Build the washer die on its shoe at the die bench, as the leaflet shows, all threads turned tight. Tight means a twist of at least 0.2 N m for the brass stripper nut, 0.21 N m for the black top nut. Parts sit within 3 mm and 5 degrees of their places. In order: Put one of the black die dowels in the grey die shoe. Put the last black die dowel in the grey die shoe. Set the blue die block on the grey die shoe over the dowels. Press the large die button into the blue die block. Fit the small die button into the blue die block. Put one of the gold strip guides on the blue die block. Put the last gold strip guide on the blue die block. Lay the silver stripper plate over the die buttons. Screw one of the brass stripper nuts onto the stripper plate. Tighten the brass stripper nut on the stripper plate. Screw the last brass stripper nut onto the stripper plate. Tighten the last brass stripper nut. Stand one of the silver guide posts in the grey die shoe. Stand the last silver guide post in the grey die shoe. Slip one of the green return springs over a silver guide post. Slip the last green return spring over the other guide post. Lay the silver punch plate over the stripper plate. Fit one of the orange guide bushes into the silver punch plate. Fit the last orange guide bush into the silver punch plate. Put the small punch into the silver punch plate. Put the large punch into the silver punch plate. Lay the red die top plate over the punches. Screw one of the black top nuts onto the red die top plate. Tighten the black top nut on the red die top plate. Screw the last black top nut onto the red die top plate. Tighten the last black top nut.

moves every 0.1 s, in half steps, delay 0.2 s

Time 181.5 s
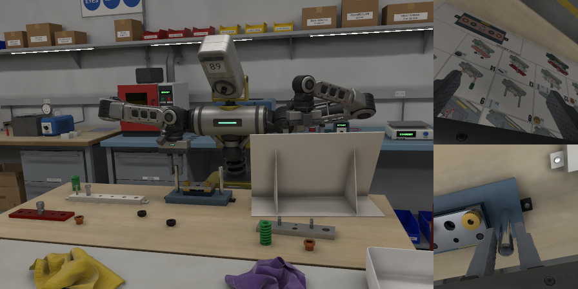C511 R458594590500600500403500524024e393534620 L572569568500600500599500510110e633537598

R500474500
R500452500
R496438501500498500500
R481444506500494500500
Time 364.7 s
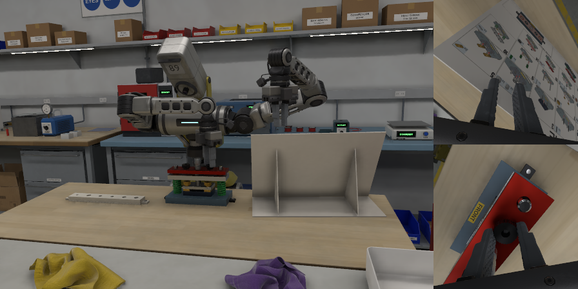C511 R490585582500600500536500407029e418528593 L550547555500600500590500544019e590524606

R501500499500604500500
R501500499500602500500e507472510
R501500499500594500500
R501500499500586500500
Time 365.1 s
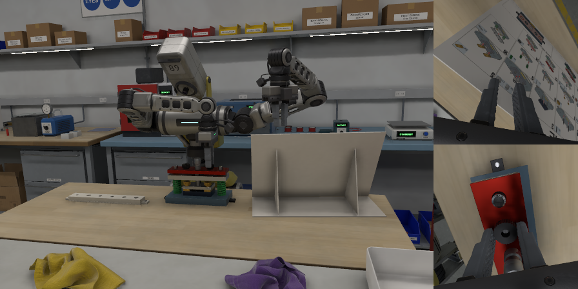C511 R490585582500600500460500408029e419523595 L550547555500600500590500544019e590524606

R501500499500574500500
R501500499500564500500
R501500499500560500500
R501500499500558500500
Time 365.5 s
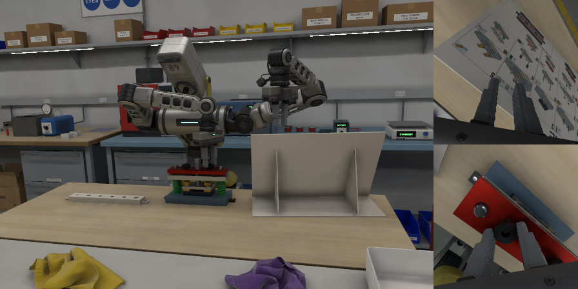C511 R490585582500600500417500445029e420519597 L550547555500600500590500544019e590524606

R501500499500558500500
R501500499500560500500
R501500499500560500500
R500500500500560500500
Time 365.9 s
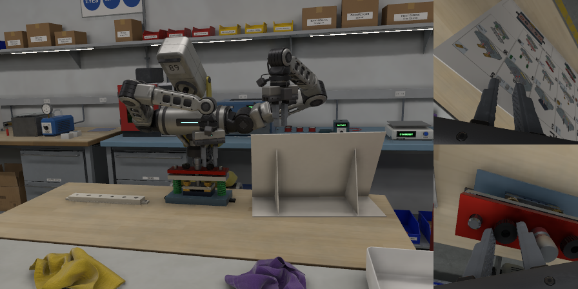C511 R490585582500600500401500486029e421516598 L550547555500600500590500544019e590524606

R499500501500560500500
R500500500500558500500
R500500500500544500500
R500500500500498500500
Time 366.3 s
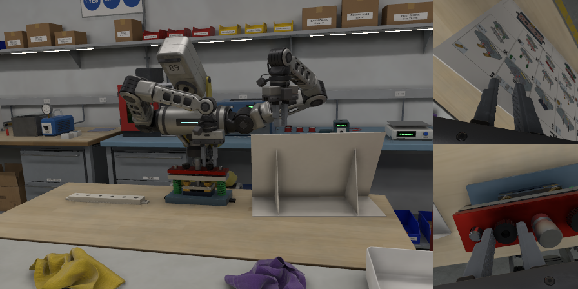C511 R490585582500600500404500529028e422513600 L550547555500600500590500544019e590524606

hold
hold
hold
hold
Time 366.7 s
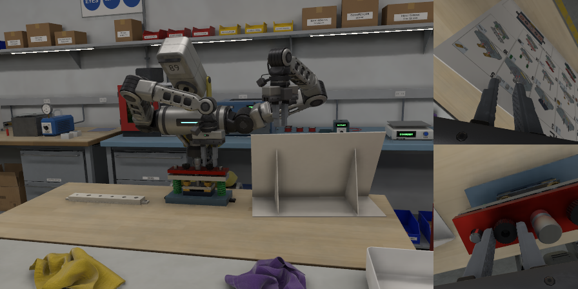C511 R490585582500600500404500529028e422513600 L550547555500600500590500544019e590524606

R500500500500512500500
R500500500500526500500
R500500500500534500500
R500500500500498500500
hold
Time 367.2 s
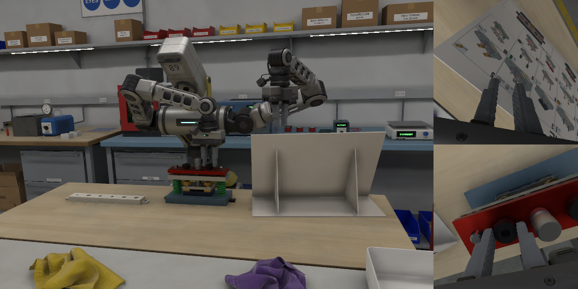C511 R490585582500600500409500542029e422512600 L550547555500600500590500544019e590524606

hold
hold
hold
R500500500500522500500
R500500500500540500500
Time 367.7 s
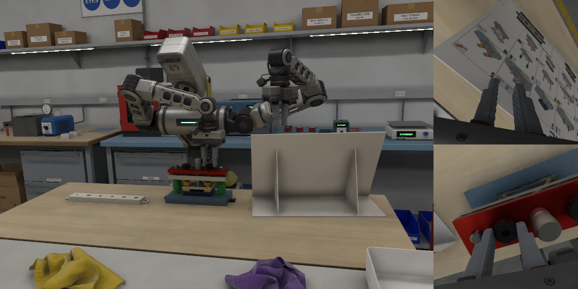C511 R490585582500600500407500536028e422513600 L550547555500600500590500544019e590524606

R500500500499532501500
R500500500499512501510
R500500500500504500506
hold
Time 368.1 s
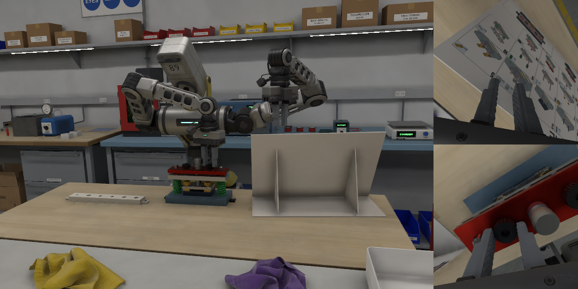C511 R490585582500600500415500553031e423511601 L550547555500600500590500544019e590524606

hold
R499498499
R500484500
R500466500
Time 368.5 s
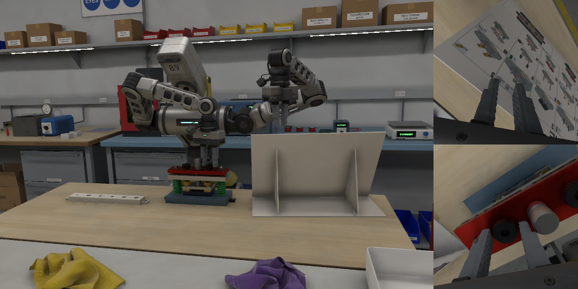C511 R490585582500600500416500554035e423511601 L550547555500600500590500544019e590524606

R500436500
R499412501500498500535
R492402500500494500500
R479406498500490500500
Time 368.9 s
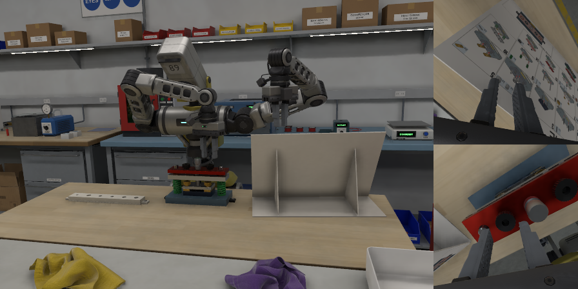C511 R490572582500600500415500553040e422507604 L550547555500600500590500544019e590524606

R459428497500484500500
R443456497500476500500
R451480496501478501500
R468496497501486501500
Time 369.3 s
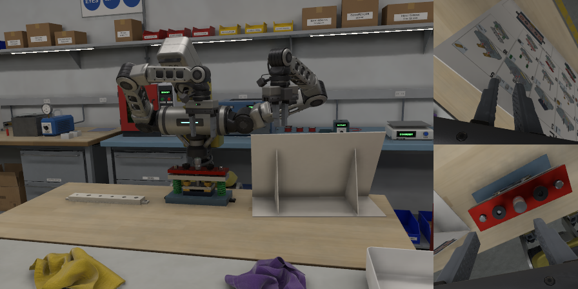C511 R482556582500600499409501542070e414502608 L550547555500600500590500544019e590524606

R486502499
R494500500500498500500
hold
hold
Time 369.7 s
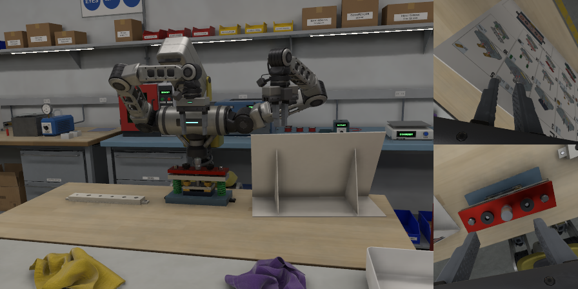C511 R477555581500600500407500536070e410503608 L550547555500600500590500544019e590524606

hold
hold
hold
hold
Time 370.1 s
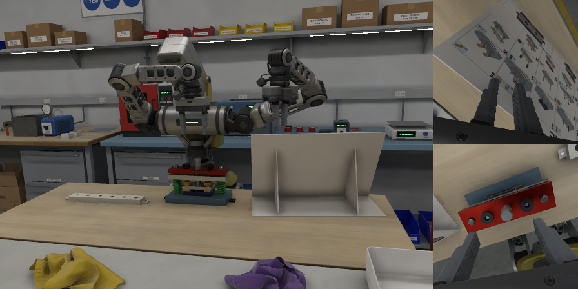C511 R477555581500600500407500536070e410503608 L550547555500600500590500544019e590524606

hold
hold
hold
hold
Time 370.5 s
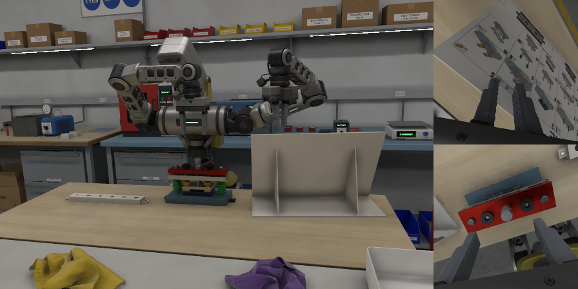C511 R477555581500600500407500536070e410503608 L550547555500600500590500544019e590524606

done
